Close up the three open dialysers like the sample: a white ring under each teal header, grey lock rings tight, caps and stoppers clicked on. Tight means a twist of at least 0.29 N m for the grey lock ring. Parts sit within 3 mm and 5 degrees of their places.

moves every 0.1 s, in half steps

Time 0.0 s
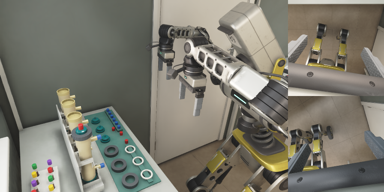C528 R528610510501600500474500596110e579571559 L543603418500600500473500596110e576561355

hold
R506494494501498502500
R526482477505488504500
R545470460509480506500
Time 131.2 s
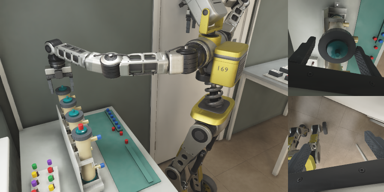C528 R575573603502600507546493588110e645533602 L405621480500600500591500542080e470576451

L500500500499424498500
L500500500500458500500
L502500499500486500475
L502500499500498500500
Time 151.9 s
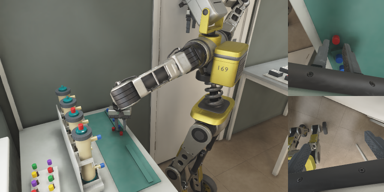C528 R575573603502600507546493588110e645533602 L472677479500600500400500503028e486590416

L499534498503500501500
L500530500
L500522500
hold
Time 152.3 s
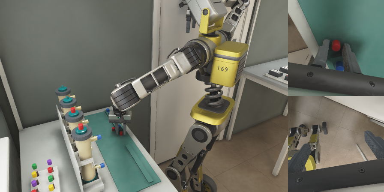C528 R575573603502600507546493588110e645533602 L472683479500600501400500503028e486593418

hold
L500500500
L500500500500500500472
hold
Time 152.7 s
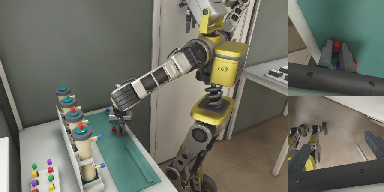C528 R575573603502600507546493588110e645533602 L472684479500600501400500503016e486593418

hold
hold
L500490500
L500476500
L496452498500502500500
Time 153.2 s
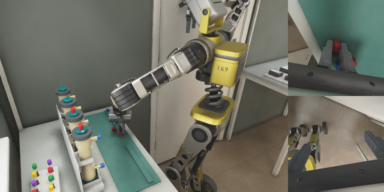C528 R575573603502600507546493588110e645533602 L472681479500600501400500503015e487592417

L493428497500506500500
L483412492498514501500
L471406488498522501500
L462406484499528498500
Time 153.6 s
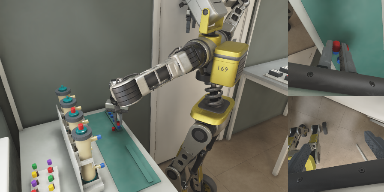C528 R575573603502600507546493588110e645533602 L469664478499600500401499512015e488585412

L458408482499532498500
L457408480500534500500
L456408478500534500500
L456408478500534500500
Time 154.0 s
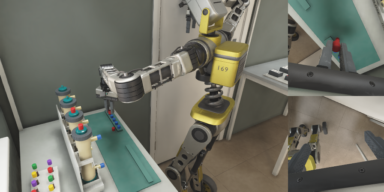C528 R575573603502600507546493588110e645533602 L459644473500600501407500536015e491579409

L455408481500534500500
L455410481500534500500
L454410479498534501500
L447414476498534501500
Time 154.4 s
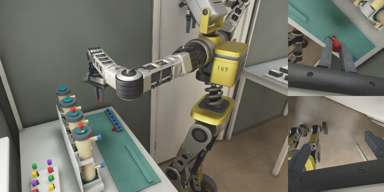C528 R575573603502600507546493588110e645533602 L450624469500600501419499558015e490576409

L440422472500536500500
L432434467500536500500
L422448462498536501500e475488528
L418464459498534501500
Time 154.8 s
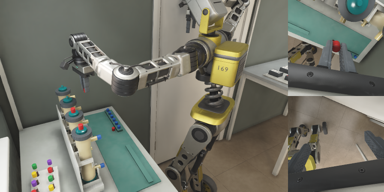C528 R575573603502600507546493589110e645533602 L435609462500600501436500577015e486574414

L418482459498530501500
L431496465498524501500
L451502474498516501500
L469502484499510503500
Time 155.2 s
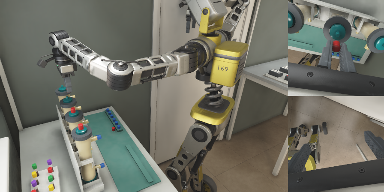C528 R575573603502600507546493588110e645533602 L422607455501600500450500587015e481573421

hold
hold
L500502500
hold
hold
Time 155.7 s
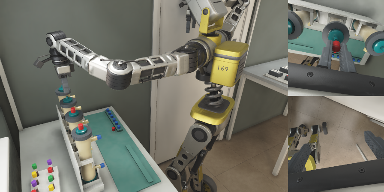C528 R575573603502600507546493588110e645533602 L419607454500600500453500588015e481573421

L500514500
L502526499
L502530499
L500528500
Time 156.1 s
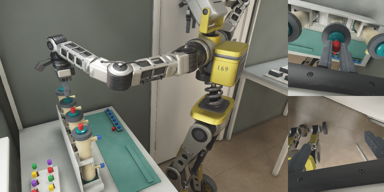C528 R575573603502600507546493588110e645533602 L420611454500600500453500588015e481574420

L498528501
L500528500
L500528500
L500536500
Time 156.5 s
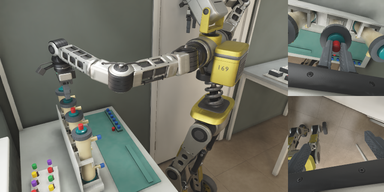C528 R576573603502600507546493589110e645533602 L420615454498600501452498588016e482575420

L499536498
L501534497
hold
hold
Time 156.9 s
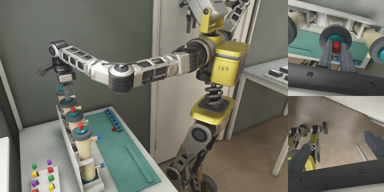C528 R576573603502600507546493589110e645533602 L420616454498600501452498588016e482576419

hold
L501520497
L501514497
L499508498
L499504498498500497513
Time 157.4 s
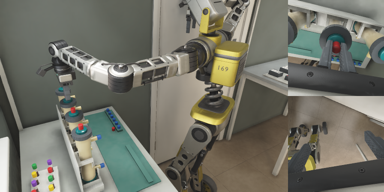C528 R575573603502600507546493588110e645533602 L420616454499600501453499588015e482576420

L501502497499500498500
L500500500
hold
L500496500
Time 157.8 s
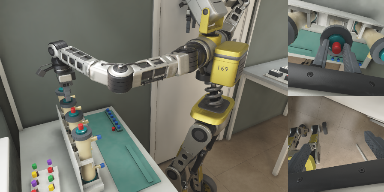C528 R575573603502600507546493589110e645533602 L420616454500600500453500588028e482576420

L500482500
L501466502
L509452506
L520452513
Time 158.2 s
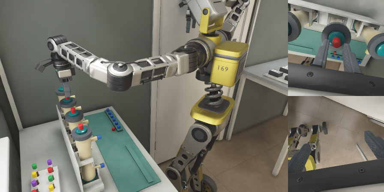C528 R575573603502600507546493588110e645533602 L420610454500600500452500588028e481574420

L539472528
L558498539
L570522548
L576540554
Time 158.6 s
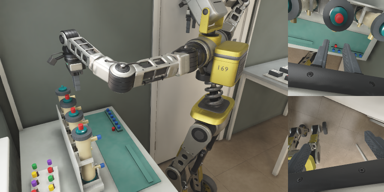C528 R575573603502600507546493588110e645533602 L431608462499600500453500588028e484574417

L575558555
L569570553
L559580548
L548586543
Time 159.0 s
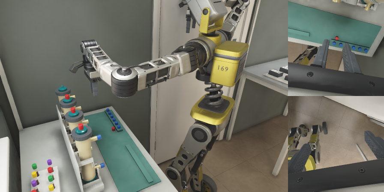C528 R575573603502600507546493588110e645533602 L446622473500600500453500588028e486577414

L541594538
L536598534e495518508
L532600532e491518515
L526598531
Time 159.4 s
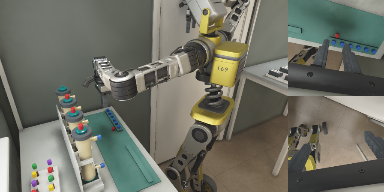C528 R575573603502600507546493588110e645533602 L453640480500600500453500588028e485581416

L528600530
L527600528
L522598524
L517590520
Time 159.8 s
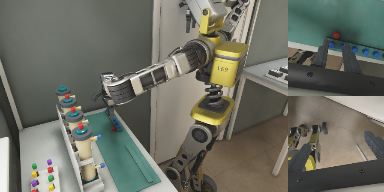C528 R575573603502600507546493588110e645533602 L459664487500600500453500588028e483589421

L512570511
L506546506
L500522500
hold
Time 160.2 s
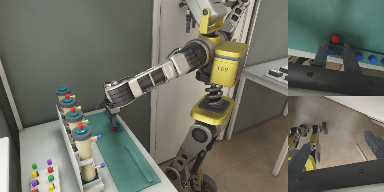C528 R575573603502600507546493588110e645533602 L461675488500600500453500588028e482594424

hold
L500500500
hold
L500510500
L500520500
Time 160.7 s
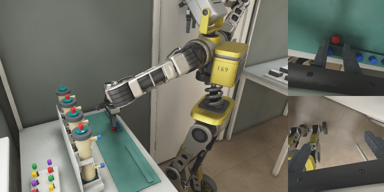C528 R575573603502600507546493588110e645533602 L461676488500600500453500588028e482594425

L500530500
L501534502
L500530500
L500522500
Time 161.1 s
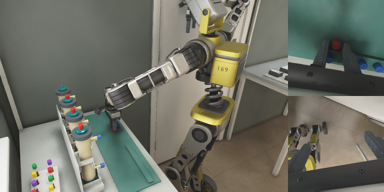C528 R575573603502600507546493588110e645533602 L461682488500600500453500588028e482597426

hold
hold
hold
L500500500500500500472
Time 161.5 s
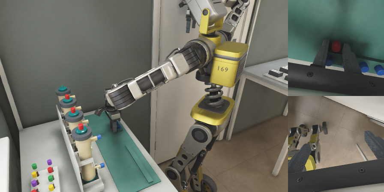C528 R575573603502600507546493588110e645533602 L461684488500600500453500588028e482597427

hold
hold
hold
L500490500
L500472500
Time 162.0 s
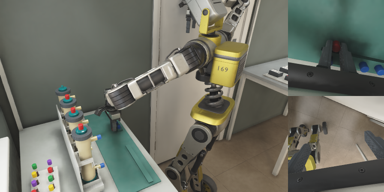C528 R575573603502600507546493588110e645533602 L461683488500600500453500588016e482597426

L496444500
L488418500
L477402500
L462396500
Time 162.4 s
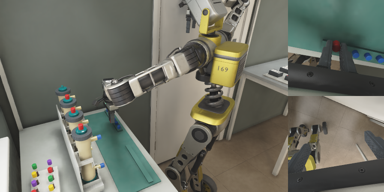C528 R575573603502600507546493588110e645533602 L459670488500600500453499588016e482591423

L453396501
L448398500
L449398501
L449398501e486470516
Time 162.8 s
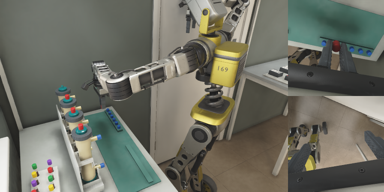C528 R575573603502600507546493588110e645533602 L448645488500600500452500588016e480585424

L449398501e483468522
L446400501e482468528
L443402500
L437406494
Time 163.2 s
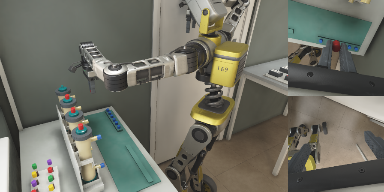C528 R575573603502600507546493588110e645533602 L436623488500600500453500588016e477578429

L426418487
L413434482
L408454478
L408474473
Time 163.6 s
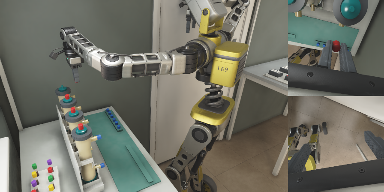C528 R575573603502600507546493588110e645533602 L419608485501600501453500588016e472572440

L416490472
L436500477
L459504483
L480504491
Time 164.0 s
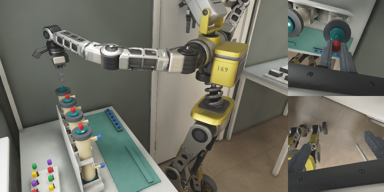C528 R575573603502600507546493588110e645533602 L406607480501600501453500588016e470568453

L493502497
hold
hold
L499514503
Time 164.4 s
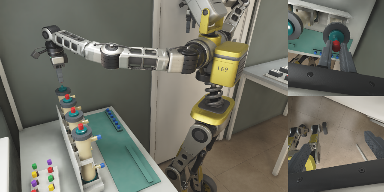C528 R575573603502600507546493588110e645533602 L405607480500600500453500588016e470567454

L500526504
L501532502
L500530500
L500528500
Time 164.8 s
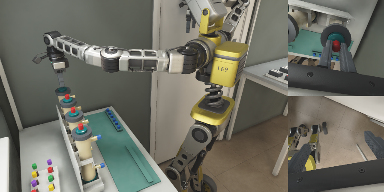C528 R575573603502600507546493588110e645533602 L405614480500600500453500588016e470571453

L500528500
L500528500
L499536498
L499538498
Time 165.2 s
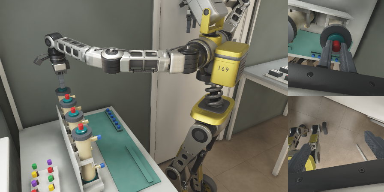C528 R576573603501600507546493589110e645533602 L405615480498600501452499588016e470572452

hold
hold
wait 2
L499522498
L499516498
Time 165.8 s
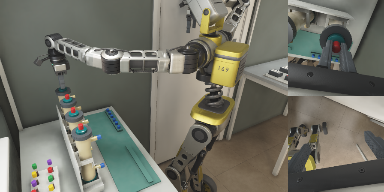C528 R576573603502600507546493588110e645533602 L405615480499600501452499588016e470572451

L499508498
L499504498499500498512
L499502498
hold
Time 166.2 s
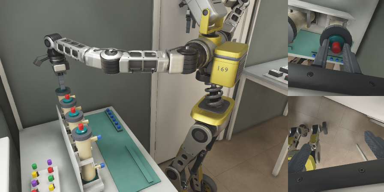C528 R575573603502600507546493588110e645533602 L405616480500600500452500588028e470572452

hold
L501496502
L500484500
L501468502
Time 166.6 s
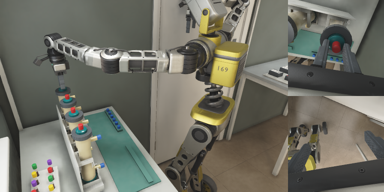C528 R575573603502600507546493588110e645533602 L405615480500600500452500588028e470571452

L509454506
L522448512
L543464523
L563482533
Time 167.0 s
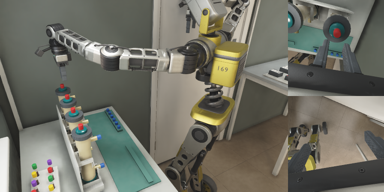C528 R575573603502600507546493588110e645533602 L408606482500600500452500588028e471568449

L574496539
L575498540
L561502533
L540502522
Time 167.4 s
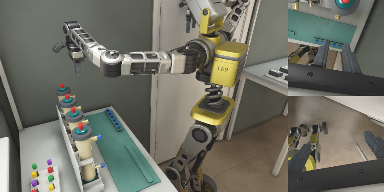C528 R575573603502600507546493588110e645533602 L424604491499600500452500588028e472571441

L521502511
hold
hold
hold
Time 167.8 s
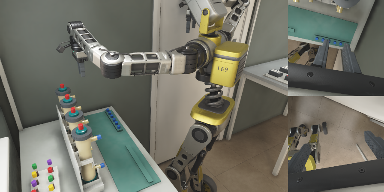C528 R575573603502600507546493588110e645533602 L427605492500600500452500588028e472572441

B499500505
B496500518
L499500498 B491500536
L500500496 B487499551
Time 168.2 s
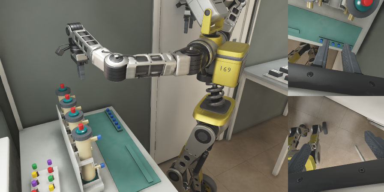C528 R570573601501600507540493592110e641533604 L429605480500600500446500584028e477572434

R498498497 B484499561
L501500497 B484499563
B485499558
L500500500 B488500546
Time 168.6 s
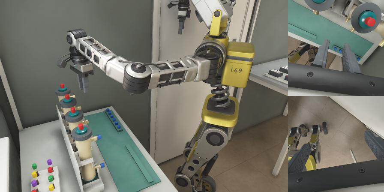C528 R557573593500600507523493597110e627533609 L441605448500600500432500574028e496572412

R501502502 B493500529
R501502502 L499500503
R500502504 L497500507
hold
